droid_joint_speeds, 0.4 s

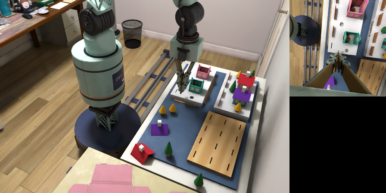R joints 13 24 132 -2 23 -101, 565 -125 906, 2 -2 -100, 100 1 2, 1. Torso joints 51. Camera 808 -1013 1629, -33 68 -66, 90 44 0

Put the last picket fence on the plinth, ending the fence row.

[-0.11, 0.00, 0.22, 0.00, -0.22, 0.11, 1.00, 0.000]
